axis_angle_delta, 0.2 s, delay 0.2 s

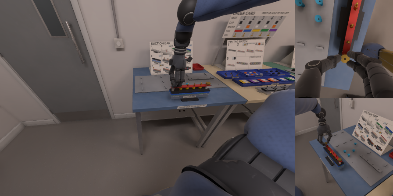R 535 -451 108, 0 0 -100, -97 24 0, 15, tips 0 -19 176, 15 18 177, -15 19 178. Base. Camera 129 -46 430, 69 -36 -63, -47 -88 0

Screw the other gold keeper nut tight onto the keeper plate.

position: -0.1 -0.3 0.0; rotation: -0.01 0.01 -1.00 43.8; gripper: 0.0; thumb: 0.0 0.9 -0.4; index: 0.0 -0.7 -0.3; middle: 0.0 -0.4 -0.2
base: 0.0 0.0 0.0
